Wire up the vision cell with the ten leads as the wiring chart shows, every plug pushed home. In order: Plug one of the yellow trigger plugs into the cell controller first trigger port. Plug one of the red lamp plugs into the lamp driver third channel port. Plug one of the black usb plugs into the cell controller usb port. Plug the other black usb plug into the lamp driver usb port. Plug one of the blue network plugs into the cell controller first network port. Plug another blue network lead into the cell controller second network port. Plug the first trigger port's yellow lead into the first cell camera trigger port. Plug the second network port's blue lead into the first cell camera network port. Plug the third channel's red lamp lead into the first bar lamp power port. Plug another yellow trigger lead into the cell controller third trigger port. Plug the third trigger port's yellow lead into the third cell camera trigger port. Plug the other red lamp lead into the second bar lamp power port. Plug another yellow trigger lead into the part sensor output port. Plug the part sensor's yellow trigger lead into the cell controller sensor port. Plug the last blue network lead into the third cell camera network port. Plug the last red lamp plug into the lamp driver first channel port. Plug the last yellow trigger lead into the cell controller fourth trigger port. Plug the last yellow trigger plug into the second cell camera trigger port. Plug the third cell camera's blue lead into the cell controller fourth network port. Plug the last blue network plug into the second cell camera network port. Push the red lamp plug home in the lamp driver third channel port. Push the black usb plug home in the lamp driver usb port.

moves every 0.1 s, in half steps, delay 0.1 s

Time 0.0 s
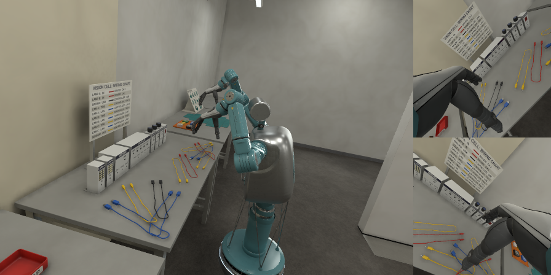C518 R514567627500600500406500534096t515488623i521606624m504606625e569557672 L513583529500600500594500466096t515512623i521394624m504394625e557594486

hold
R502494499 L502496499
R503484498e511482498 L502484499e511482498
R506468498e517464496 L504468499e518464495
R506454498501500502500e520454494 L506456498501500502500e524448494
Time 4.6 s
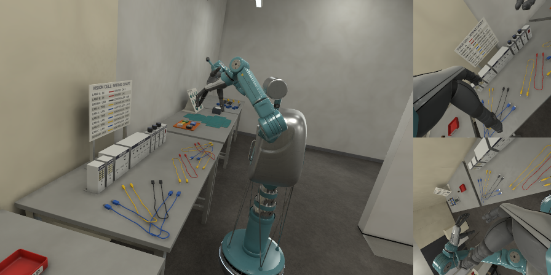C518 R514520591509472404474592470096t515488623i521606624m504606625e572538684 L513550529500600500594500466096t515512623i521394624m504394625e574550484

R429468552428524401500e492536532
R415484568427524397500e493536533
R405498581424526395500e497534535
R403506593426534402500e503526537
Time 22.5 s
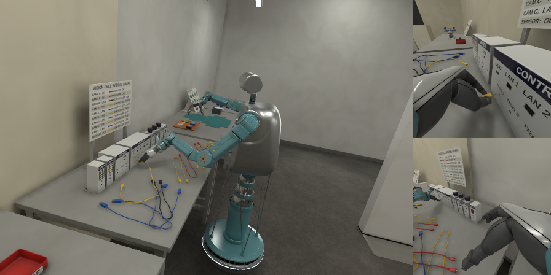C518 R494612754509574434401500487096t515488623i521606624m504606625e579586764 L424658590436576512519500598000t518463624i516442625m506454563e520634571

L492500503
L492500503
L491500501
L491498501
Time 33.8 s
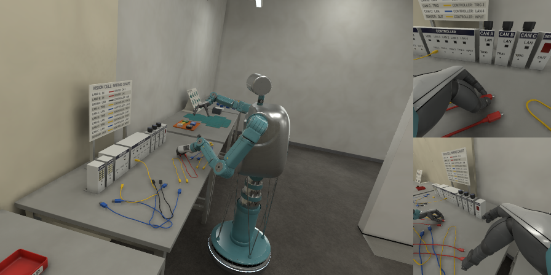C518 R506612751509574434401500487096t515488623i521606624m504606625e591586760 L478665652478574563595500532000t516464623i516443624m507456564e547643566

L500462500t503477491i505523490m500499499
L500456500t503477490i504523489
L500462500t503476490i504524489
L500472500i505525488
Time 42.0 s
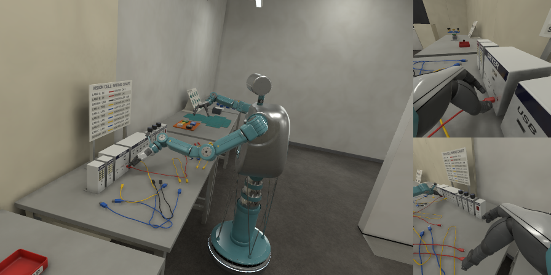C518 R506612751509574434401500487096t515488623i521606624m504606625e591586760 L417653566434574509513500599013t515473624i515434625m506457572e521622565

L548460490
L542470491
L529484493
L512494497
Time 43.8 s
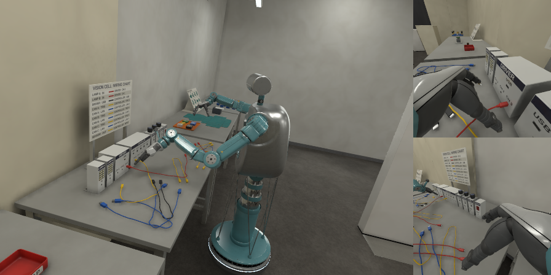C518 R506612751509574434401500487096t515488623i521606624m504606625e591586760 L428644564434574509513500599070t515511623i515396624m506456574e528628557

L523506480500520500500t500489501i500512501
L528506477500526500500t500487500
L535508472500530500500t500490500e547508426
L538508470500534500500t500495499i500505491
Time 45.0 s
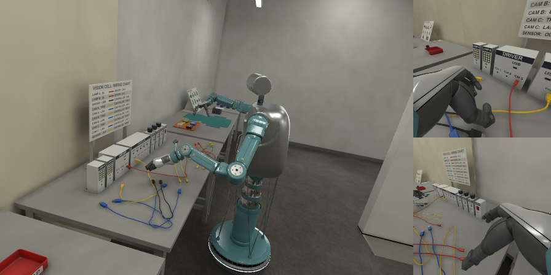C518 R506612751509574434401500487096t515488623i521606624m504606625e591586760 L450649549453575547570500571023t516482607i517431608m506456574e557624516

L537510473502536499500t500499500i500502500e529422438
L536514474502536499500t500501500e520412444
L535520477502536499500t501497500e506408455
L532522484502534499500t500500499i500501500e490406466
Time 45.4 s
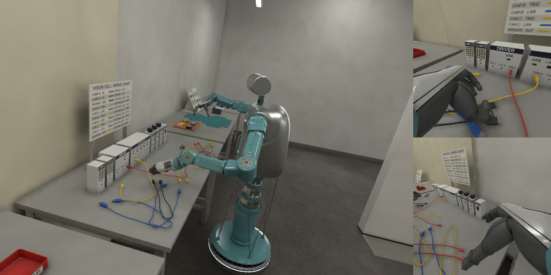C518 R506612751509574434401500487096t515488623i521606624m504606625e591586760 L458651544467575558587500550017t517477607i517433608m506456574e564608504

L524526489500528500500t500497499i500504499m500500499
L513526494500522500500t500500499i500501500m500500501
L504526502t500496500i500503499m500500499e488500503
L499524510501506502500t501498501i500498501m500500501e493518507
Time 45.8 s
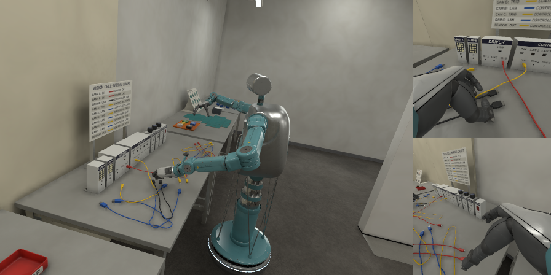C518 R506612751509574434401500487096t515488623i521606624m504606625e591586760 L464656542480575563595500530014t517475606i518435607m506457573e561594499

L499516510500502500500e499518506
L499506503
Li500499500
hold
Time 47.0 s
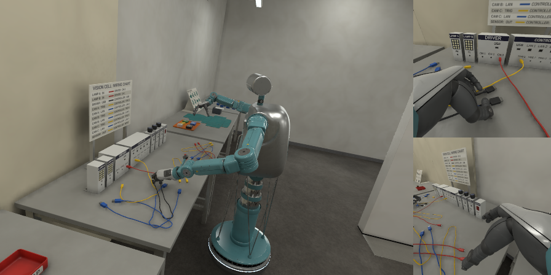C518 R506612751509574434401500487096t515488623i521606624m504606625e591586760 L463660544482574564596500527013t518472607i518433608m506457574e560598500

L490516535500506500500
L490522533500504500500
L493530526500504500500
L497532514
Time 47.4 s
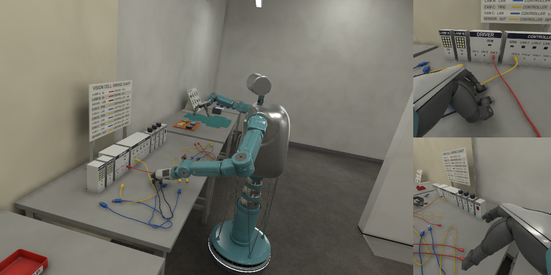C518 R506612751509574434401500487096t515488623i521606624m504606625e591586760 L461664551484574565597500524013t518472607i518433608m506457574e558605504

L499528506
L499522503
L498514501
L501514502
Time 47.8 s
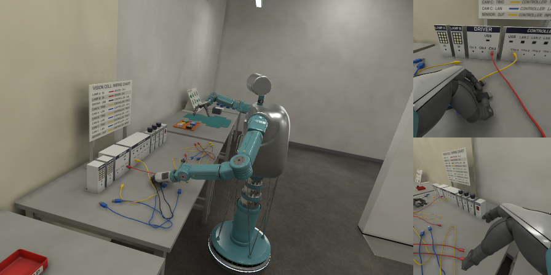C518 R507612751509574434401500487096t515488623i521606624m504606625e591586760 L461669552484574565597501523013t518472607i518434607m506457574e557610506

L503512501
L503512501501500497500t500495500i500504501
hold
hold
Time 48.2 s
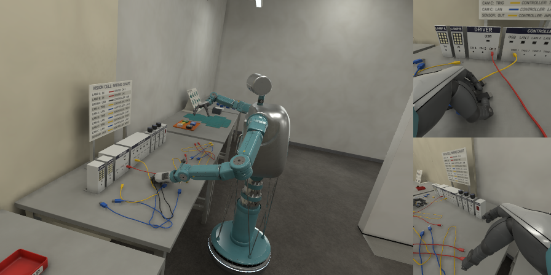C518 R507612751509574434401500487096t515488623i521606624m504606625e591586760 L460669552483574565597502523010t518471607i518436607m506457574e557611507

Lt500497499i500503500
Lt500501499i500502499
Lt500496497i500506497m500500498
Lt501491495i501511495m500500497
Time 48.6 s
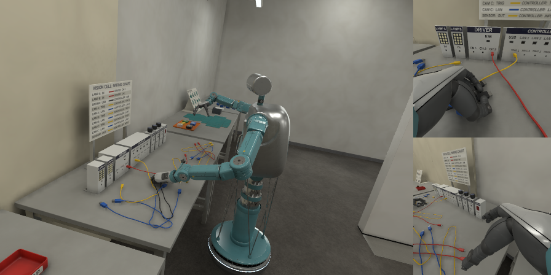C518 R507612751509574434401500487096t515488623i521606624m504606625e591586760 L460669552483574565597502523006t518468606i519438607m506457574e557611507

Lt501488494i502512494m500500497
Lt501490496i502511496m500500497
Lm500500497
Lt501486492i502515492m500500497
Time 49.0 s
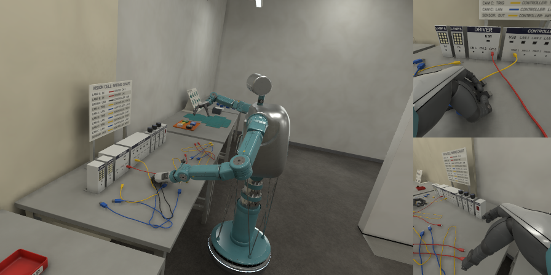C518 R507612751509574434401500487096t515488623i521606624m504606625e591586760 L460669552483574565597502523004t519467606i520439607m506456571e557611507

Lt501483490i502517490m500500497
Lt501482490i502518490m500500497
L506512501t501482489m500500497
L506508501m500500497
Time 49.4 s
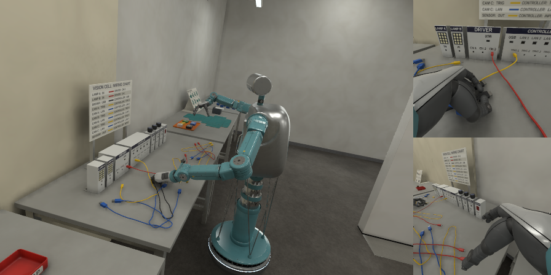C518 R507612751509574434401500487096t515488623i521606624m504606625e591586760 L460669552483574565597501523004t519467606i519439607m506456567e557611507

L506504501m500500497
L503494501
L503480501i502519488m500499498
L500464500t502483490i502517489
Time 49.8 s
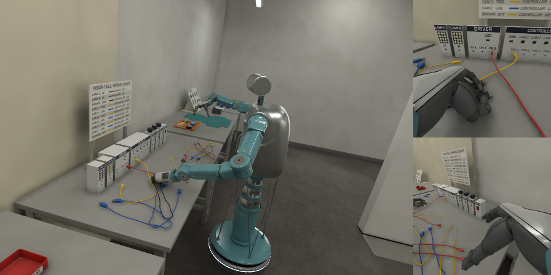C518 R506612751509574434401500487096t515488623i521606624m504606625e591586760 L461668552484574565597500523004t518466606i520439608m506456564e558610506

L500458500t502487493i501514492
L500460500t502491495i502510495m500499498
L500466500t501492495i502509495m500499499
L501478502
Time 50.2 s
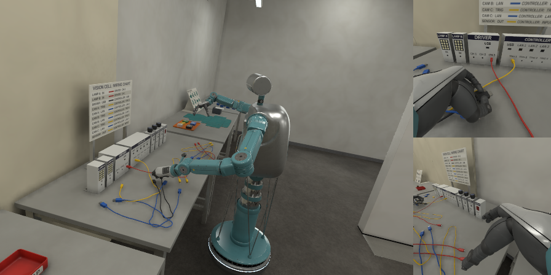C518 R506612751509574434401500487096t515488623i521606624m504606625e591586760 L461660552484574565597500523005t518467607i519440608m506455562e558605504

Lm500500501
hold
hold
hold
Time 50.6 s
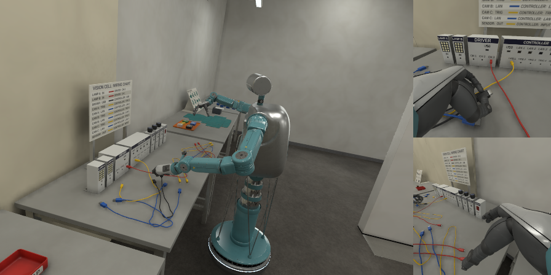C518 R506612751509574434401500487096t515488623i521606624m504606625e591586760 L461658552485574565597500523005t518467606i519440608m506455562e558603503

hold
L491488508500494500500
L483474518502486499500
L476456525502478499500
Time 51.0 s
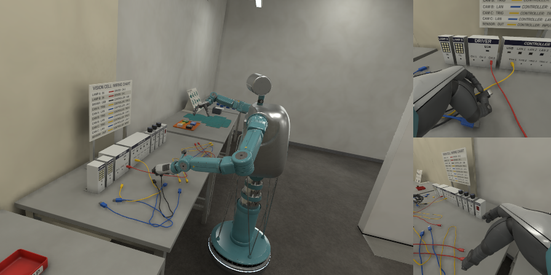C518 R506612751509574434401500487096t515488623i521606624m504606625e591586760 L460657553484574565597500525005t518467606i519440608m506455562e558603503

L469444530499472498500
L464432536499466498500t500490495i501509495
L459424539502462499500t501488494i502511494
L455428541502462499500t501486493i503513493
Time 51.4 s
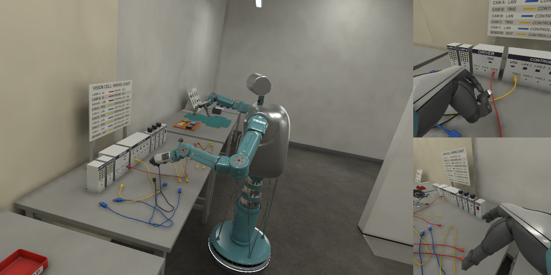C518 R506612751509574434401500487096t515488623i521606624m504606625e591586760 L453644560470574560589498546005t518467606i518440608m506455562e555611508

L456440543502462499500t501484491i503515491
L458456545502462499500t501483490i502516490
L458472545502460499500t502481488i500517488
L456492546502460499500i501518488e436520585
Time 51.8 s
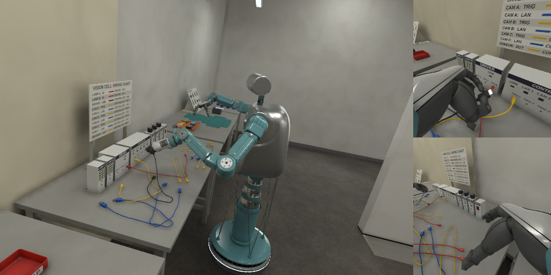C518 R506612751509574434401500487096t515488623i521606624m504606625e591586760 L443632569455574551572496569005t517467607i519440608m506455562e542619521

L456508546500462500500t503481488
L452526544500462500500
L452540544502462499500t502482489i503516490
L453550538502464499500t502480488i503517489
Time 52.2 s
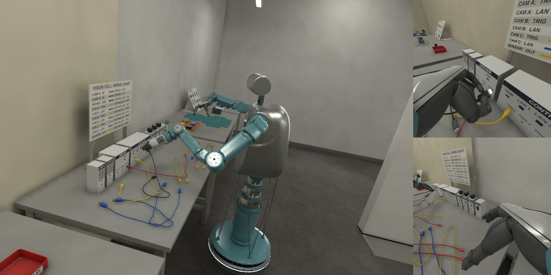C518 R506612751509574434401500487096t515488623i521606624m504606625e591586760 L432634578443573537550495587005t518467607i519440608m506455562e530623540

L456554531500468500500
L460548524500476500500t502480487
L468542516500484500500
L475532509500492500500
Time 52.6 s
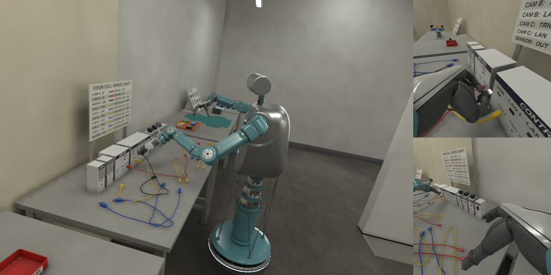C518 R506612751509574434401500487096t515488623i521606624m504606625e591586760 L423644584437574525530494595005t518467607i518440608m506455562e523623558

L482522505
Lt502482488i504516490
Lt501486491i503512493m500500499
Lt501490494i502508496
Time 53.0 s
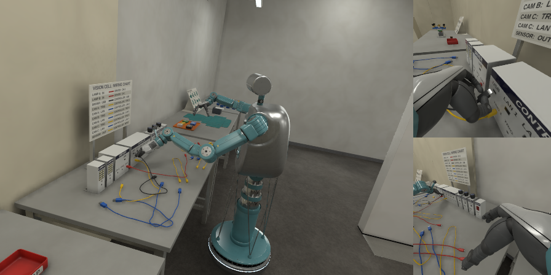C518 R506612751509574434401500487096t515488623i521606624m504606625e591586760 L420648585436573523528494596005t518467607i518440608m506455562e521622564

Lt500491494
hold
Lm500500501
hold
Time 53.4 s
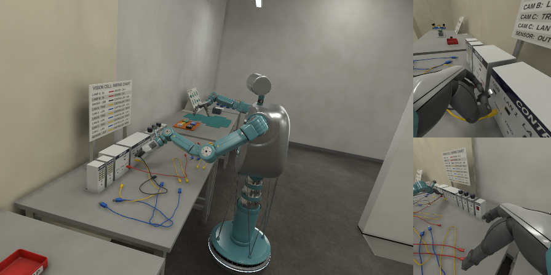C518 R506612751509574434401500487096t515488623i521606624m504606625e591586760 L420648585436573523528494596005t518467607i519440608m506455562e521622563

hold
B501500500
L504500499 B503500500
L508502497 B505500500
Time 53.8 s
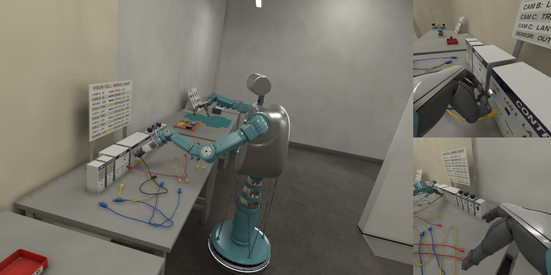C518 R506612751509574434401500487096t515488623i521606624m504606625e591586760 L419648585436573523528494596005t518467606i519440608m506455563e521622563

L514502496 B507500500
L518500495 B509500500
L523500495e511510481 B511500500
L524500494e512510478 B512499500
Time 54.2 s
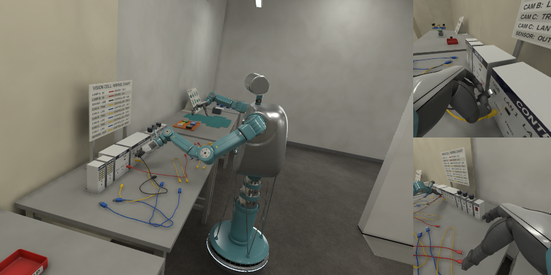C518 R503612752509574434401500487096t515488623i521606624m504606625e588586761 L419648584436573523528494596005t518467606i519440608m506455563e520624562

L527502494e515512478 B514499500
L530500495 B515500500
L531502492 B515500500
L528502491 B514500500
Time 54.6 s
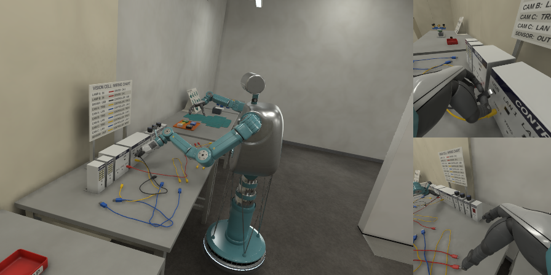C518 R497612753509574434401500487096t515488623i521606624m504606625e582586763 L419648585436573523528494596005t517467606i519440608m506455563e517627559

L529500493 B514500500
L527500494 B513500500
L523500495 B512499500
L520500494 B510499500
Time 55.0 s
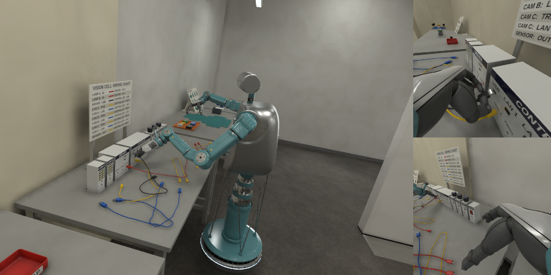C518 R490612755509574434401500487096t515488623i521606624m504606625e576586764 L419648584436573523528494596005t517467606i519440608m506455563e515629556

L517498496 B508500500
L512500497 B506500500
L508500497
B501500500
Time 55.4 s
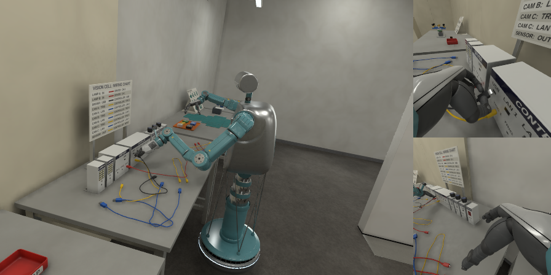C518 R487612755509574434401500487096t515488623i521606624m504606625e572586765 L419648584436574523528494596005t517467606i519440608m506455563e514631555

hold
Lt502492496i501509495
hold
hold
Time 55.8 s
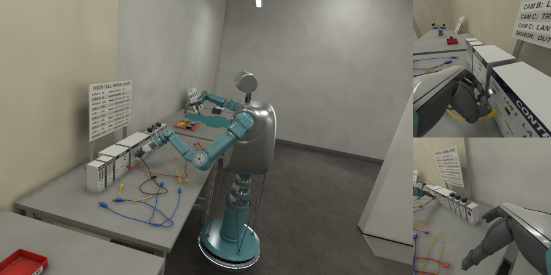C518 R487612756509574434401500487096t515488623i521606624m504606625e572586765 L419648585436573523528494596005t518467606i519440608m506455563e514631555

hold
hold
L500500500498500497500
L500498500496500493500
L500498500492500488500
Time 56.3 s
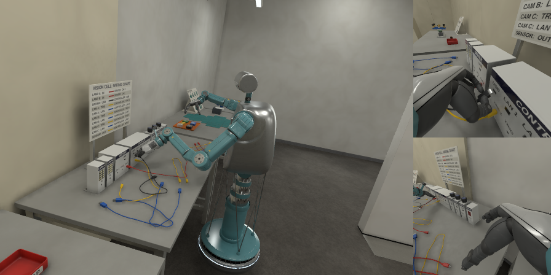C518 R487612756509574434401500487096t515488623i521606624m504606625e572586765 L420648585437574523528495596005t519467606i519440608m506455563e513631555

L498498501490500485500
L500498500489498483500
L500496500488498482500
L498498501488500482500
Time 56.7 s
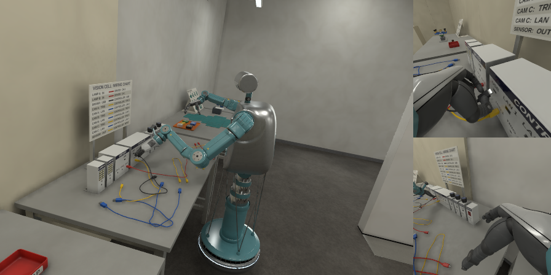C518 R487612756509574434401500487096t515488623i521606624m504606625e572586765 L420648584445581517527498596005t519467606i519440608m506455563e510628558

L498498501488500482500
L498496501486498483500
L498496501486498483500
L500498500489500483500
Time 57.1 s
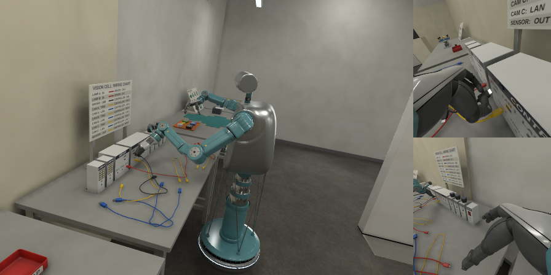C518 R487612756509574434401500487096t515488623i521606624m504606625e572586765 L420648584456589509527503596005t519467606i519440608m506455563e505625563

L500498500491500487500
L500498500493500490500
L500500500496500493500
hold
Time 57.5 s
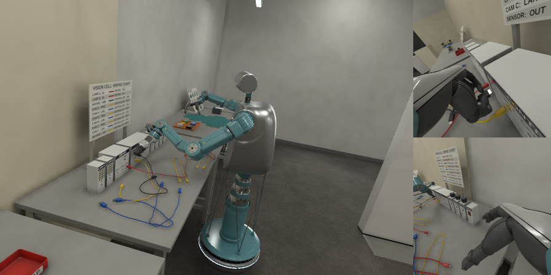C518 R487612756509574434401500487096t515488623i521606624m504606625e572586765 L420648584465594503527507596005t519467606i519440608m506455563e502621566

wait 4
L500500500
hold
hold
L499498503498500497500
L498498504493500493500
L496498505490500492500
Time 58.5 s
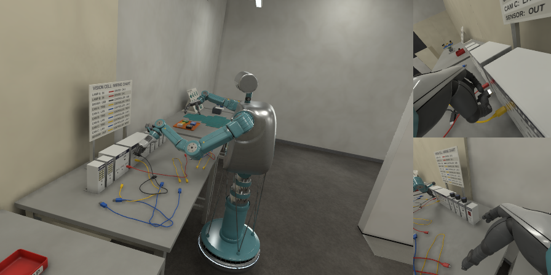C518 R487612756509574434401500487096t515488623i521606624m504606625e572586765 L420648584467594501527508596005t519467606i519440608m506455563e501621567

L494496506492500491500
L496496505492500491500
L497496502494500494500
hold
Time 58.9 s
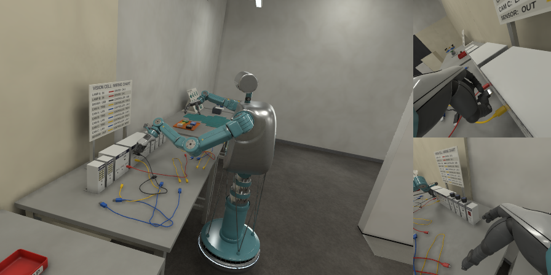C518 R487612756509574434401500487096t515488623i521606624m504606625e572586765 L420647585473596495528513595005t519467606i519440608m506455563e499618571

hold
L501500502
hold
hold
Lt499492496i501509494
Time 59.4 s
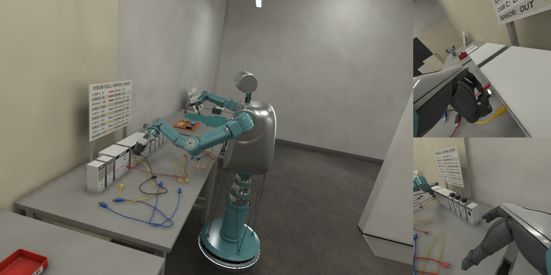C518 R487612756509574434401500487096t515488623i521606624m504606625e572586765 L420647585474596494528513595005t519467606i519440608m506455563e499617571

hold
hold
hold
hold
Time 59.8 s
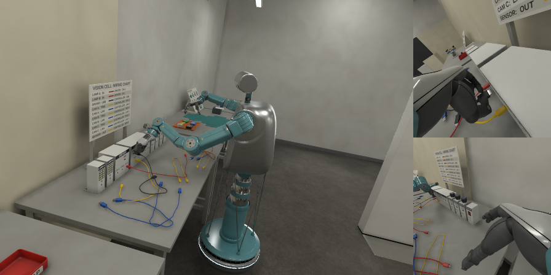C518 R487612756509574434401500487096t515488623i521606624m504606625e572586765 L420647585474596494528513595006t517468607i518440607m506455563e499617571

L499500498504498495500
L498500497509498492500
L496500498513496491500
L495502496512496492500
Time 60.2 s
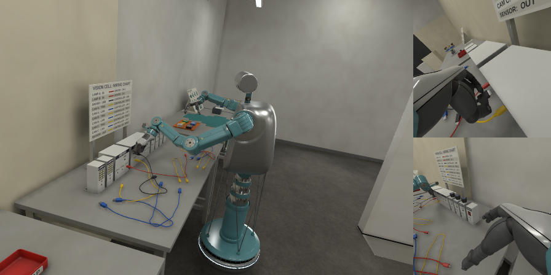C518 R487612756509574434401500487096t515488623i521606624m504606625e572586765 L419647585478598498528508596006t517468607i518441606m506455563e498616571

L494502499507498496500
L493500500t501490495i501507497
L494498502
L494500502
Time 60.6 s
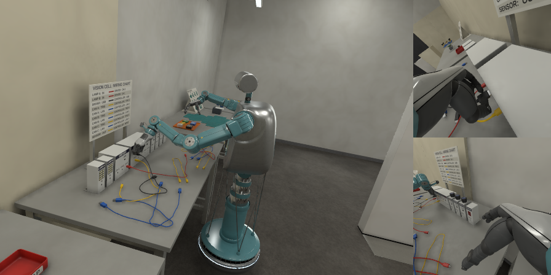C518 R487612756509574434401500487096t515488623i521606624m504606625e572586765 L418647585481598502526503596006t517468607i518441606m506455563e497615572

hold
hold
L498500501t503488493i502509495
Lt503486492i502511494
